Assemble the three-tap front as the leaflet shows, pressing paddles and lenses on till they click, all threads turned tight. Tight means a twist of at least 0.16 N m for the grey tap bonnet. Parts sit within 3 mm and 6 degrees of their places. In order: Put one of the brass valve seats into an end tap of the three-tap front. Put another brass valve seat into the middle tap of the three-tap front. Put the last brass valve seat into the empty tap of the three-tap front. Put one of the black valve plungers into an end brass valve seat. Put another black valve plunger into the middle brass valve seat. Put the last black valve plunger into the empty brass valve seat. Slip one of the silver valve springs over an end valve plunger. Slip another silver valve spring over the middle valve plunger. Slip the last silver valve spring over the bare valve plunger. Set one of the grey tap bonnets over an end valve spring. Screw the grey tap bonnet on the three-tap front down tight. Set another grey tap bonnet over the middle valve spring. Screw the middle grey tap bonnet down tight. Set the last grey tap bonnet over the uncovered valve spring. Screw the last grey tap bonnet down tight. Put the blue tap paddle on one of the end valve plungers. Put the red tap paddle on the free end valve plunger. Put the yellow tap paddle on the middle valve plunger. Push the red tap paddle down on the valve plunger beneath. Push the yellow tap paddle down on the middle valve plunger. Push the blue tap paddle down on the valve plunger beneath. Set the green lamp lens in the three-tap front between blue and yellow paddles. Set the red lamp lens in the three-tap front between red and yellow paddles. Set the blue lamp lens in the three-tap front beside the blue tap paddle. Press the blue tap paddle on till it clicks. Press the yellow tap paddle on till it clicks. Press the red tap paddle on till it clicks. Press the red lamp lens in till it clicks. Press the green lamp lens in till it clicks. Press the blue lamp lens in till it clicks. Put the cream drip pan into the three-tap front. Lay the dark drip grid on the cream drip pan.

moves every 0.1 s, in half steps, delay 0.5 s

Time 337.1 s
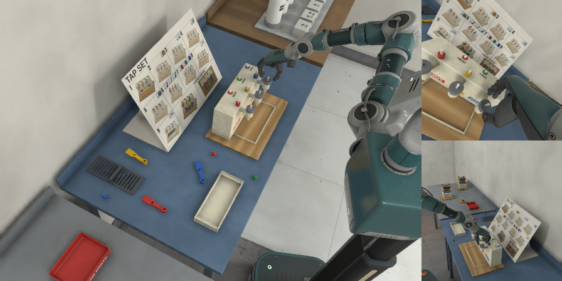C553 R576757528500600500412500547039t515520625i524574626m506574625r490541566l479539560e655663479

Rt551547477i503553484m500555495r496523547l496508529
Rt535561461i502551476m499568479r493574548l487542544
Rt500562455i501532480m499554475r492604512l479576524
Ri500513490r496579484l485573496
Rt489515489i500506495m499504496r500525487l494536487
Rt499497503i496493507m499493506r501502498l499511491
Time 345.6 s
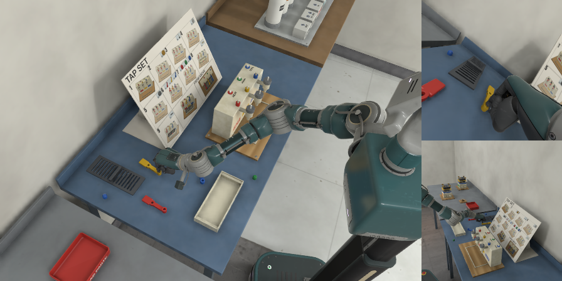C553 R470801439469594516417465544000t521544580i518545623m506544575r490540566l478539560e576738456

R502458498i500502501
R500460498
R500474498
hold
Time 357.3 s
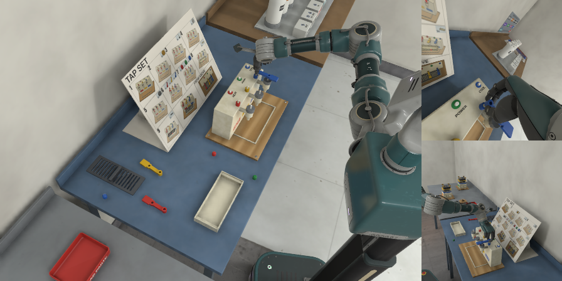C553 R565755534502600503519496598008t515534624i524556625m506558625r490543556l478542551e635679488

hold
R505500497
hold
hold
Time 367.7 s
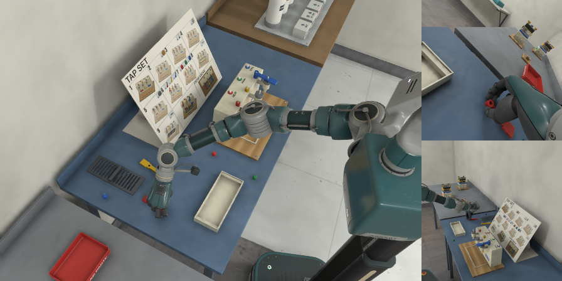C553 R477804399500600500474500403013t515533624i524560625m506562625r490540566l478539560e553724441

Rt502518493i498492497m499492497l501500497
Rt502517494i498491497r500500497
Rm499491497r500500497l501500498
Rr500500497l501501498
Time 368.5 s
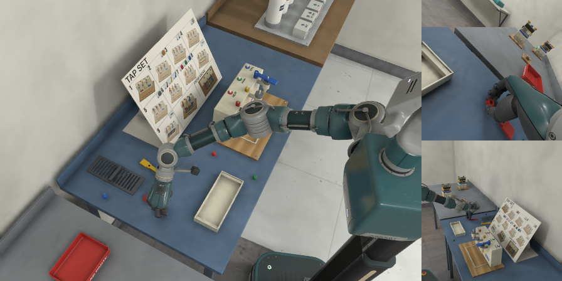C553 R477804399500600500474500403008t515536624i523558625m505560625r490540562l479539556e553724441

R506466508500508500500
R516448518500522500500
R527438533500538500500r500501499l500501499e539460589
R536436547500550500500e550448597
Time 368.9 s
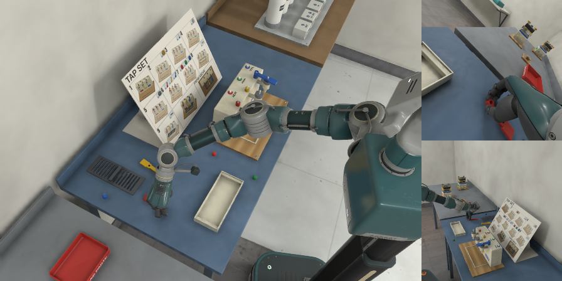C553 R477803399500600500474500403008t515536624i523558625m505560625r490540558l479540554e553724441

R541442554500556500500
R543450555500558500500r499501499
R545456553500560500500
R545462553498560500500
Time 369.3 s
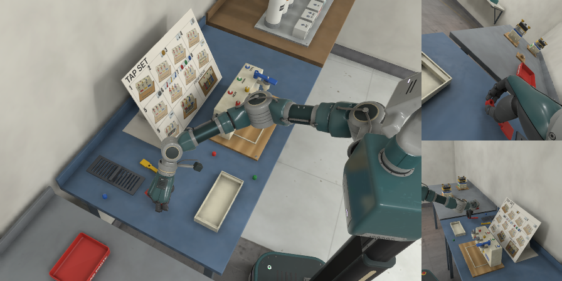C553 R479794403500600500460500408008t515536624i523558625m505560625r490541557l478541552e558719454

R543466555498560500500
R541470554498560498500
R541472554500558498500
R541474554500558498500
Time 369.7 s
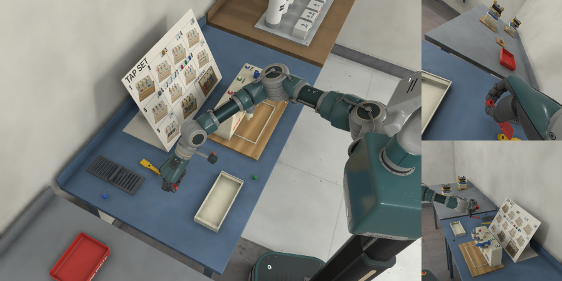C553 R487784414500600500430500429008t515536624i523558625m505560625r490542556l478541551e568710468

R541474554500560500500
R541476554500560500500t500515495m500492496r500501500
R541476554500558500500
R539478554500558498500
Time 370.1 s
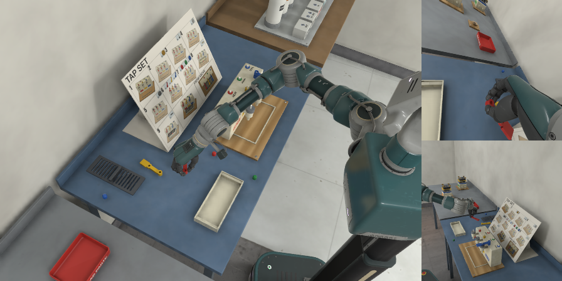C553 R497776427500600499405500469008t515536624i523558625m505560625r490542556l478541551e585703481

R539478554502560498500
R541478554502560500500
R541478554500558500500e524480510
R541478554500558498500
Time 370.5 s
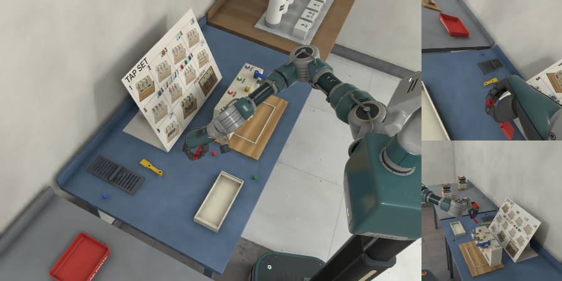C553 R506771440499600499401500512008t514535624i523557625m505560625r490543556l478541551e595702485

R541476554500558498500
R543478555500558498500
R544476557500558500500
R544476559500558500500
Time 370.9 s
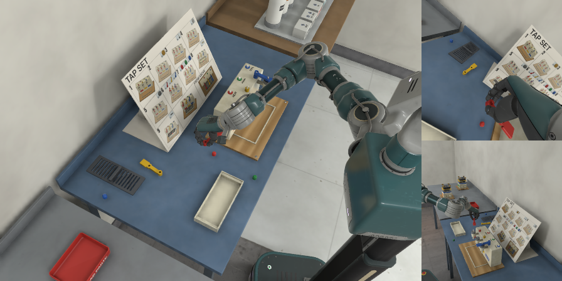C553 R514767452499600499415500553008t514535624i523557625m505560625r490543556l478541551e601699487

R545476562502558498500
R545476562500558498500
R547474564500558498500
R550474569500558498500
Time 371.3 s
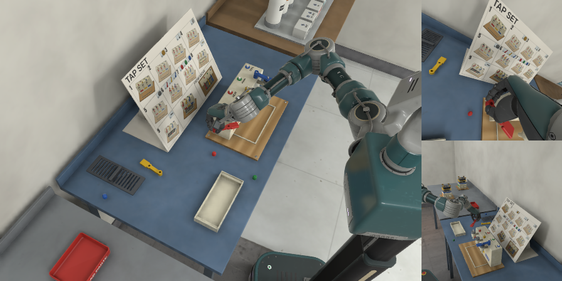C553 R522763462499600499440500580008t514535624i523557625m505560625r490543556l478541551e604697488

R550476567500554500500
R547478562500546500500
R538484550502530498500
R527492535502514498500
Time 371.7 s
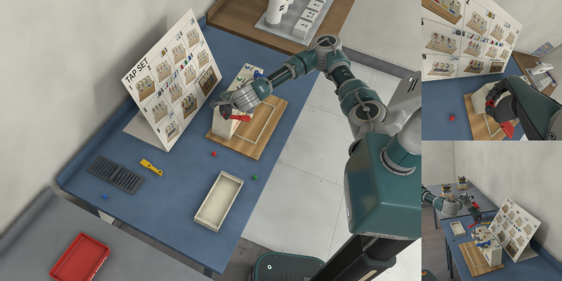C553 R532757478499600499485501599008t514535624i523557625m505560625r490543556l478541551e610693489

R516496518
hold
hold
hold
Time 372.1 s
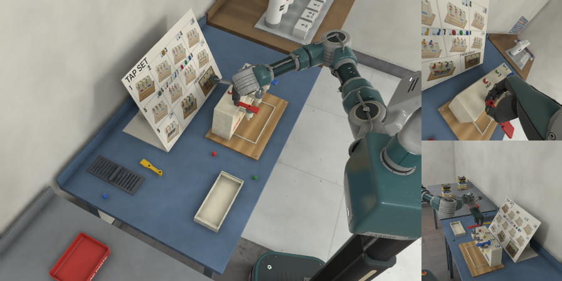C553 R542753491499600500518500598008t514535624i523557625m505560625r490543556l478541551e616689490

hold
R499504496502496498500
R497508495507494497500
R497510495505494497500
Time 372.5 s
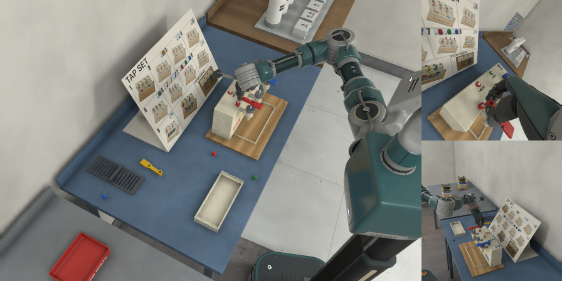C553 R544752494499600500519500598008t514535624i523557625m505560625r490543556l478541551e618688490

R499508496
R502504498
R504502499
R502500500
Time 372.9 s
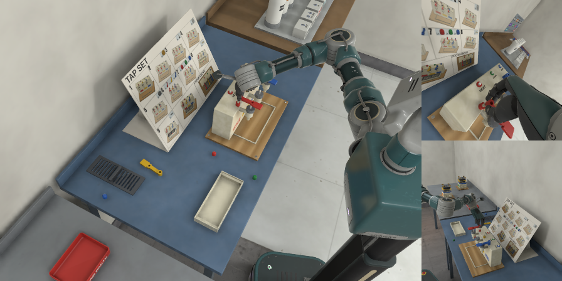C553 R544753494500600501517499598008t514535624i523557625m505560625r490543556l478541551e617689490

R500500498
R499500496
hold
R501500496
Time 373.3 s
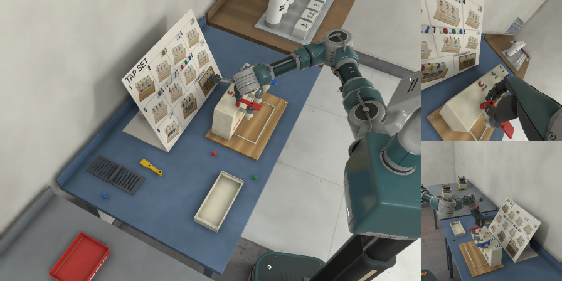C553 R543755494501600503515497599008t514535624i523557625m505560625r490543556l478541551e616689490

R503500495t502516494l500500499
hold
R505500497
R504500499
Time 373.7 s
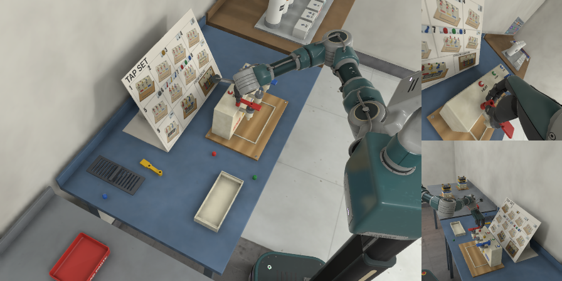C553 R543755494501600503515497599008t514535624i523557625m505560625r490543556l478541551e616690490

R504500499
R504502501
R502502500
R500502500
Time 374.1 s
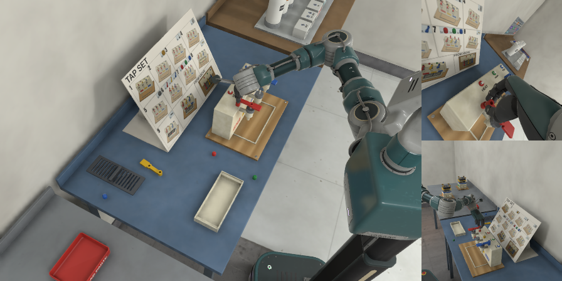C553 R543755493501600503515497599008t514535624i523557625m505560625r490543556l478541551e616690490

R498500498
R499498496
hold
R501498494502500500500
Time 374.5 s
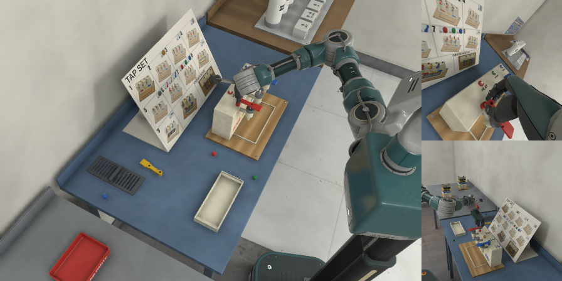C553 R543756494501600503515497599008t514535624i523557625m505560625r490543556l478541551e616690490

hold
R503500495
hold
R503500497
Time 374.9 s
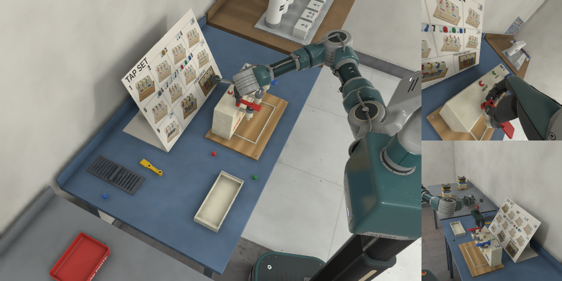C553 R543756494501600503516497599008t514535624i523557625m505560625r490543556l478541551e616690490

R502500498
R502502498
hold
hold
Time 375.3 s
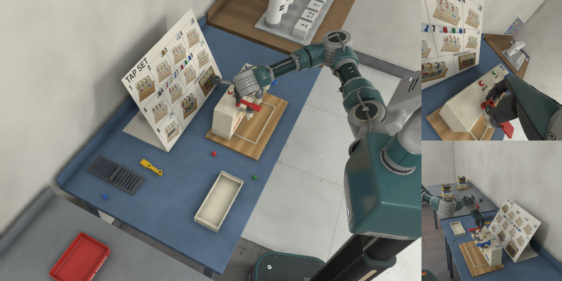C553 R543756494501600504516496599008t514536624i523557625m505560625r490543556l478541551e616690490

hold
R501502496
R501506496
R500506498
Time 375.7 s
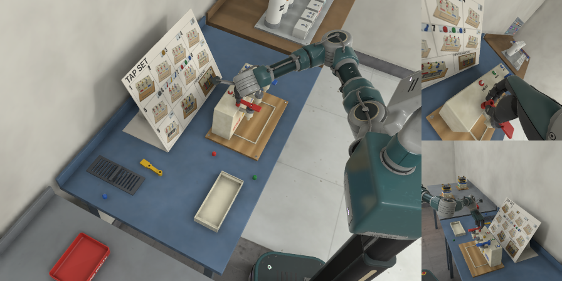C553 R543757494501600504515496599008t514536624i523557625m505560625r490543556l478541551e616690490

R501506496t501511496i499493497m500493497
Rt500504499i500498499m500498499
Rt500499500i500501500m500501500
Rt500499500i500501500m500501500
